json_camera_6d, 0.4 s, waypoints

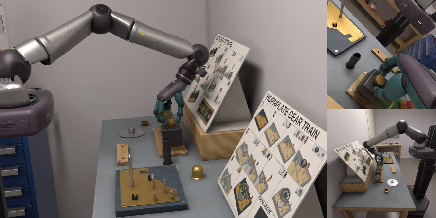R 25 37 1566, 6 96 27, -95 13 -27, 32, tips 15 23 124, 23 70 125, 7 70 125, -10 40 66, -22 39 60. Base. Camera 584, -6 -96 -27
{"arm": {"position": [0.025, 0.037, 1.566], "rotation": [0.297, 0.241, -0.924, -0.953, 0.135, -0.271], "gripper": 0.032, "thumb": [0.015, 0.023, 0.124], "index": [0.023, 0.070, 0.125], "middle": [0.007, 0.070, 0.125], "ring": [-0.010, 0.040, 0.066], "little": [-0.022, 0.039, 0.060]}, "base": [0.000, 0.000, 0.000]}

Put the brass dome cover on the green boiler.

{"arm": {"position": [0.025, 0.031, 1.564], "rotation": [0.297, 0.241, -0.924, -0.953, 0.135, -0.271], "gripper": 0.033, "thumb": [0.016, 0.022, 0.124], "index": [0.023, 0.070, 0.125], "middle": [0.007, 0.071, 0.125], "ring": [-0.010, 0.040, 0.066], "little": [-0.021, 0.039, 0.060]}, "base": [0.000, 0.000, 0.000]}
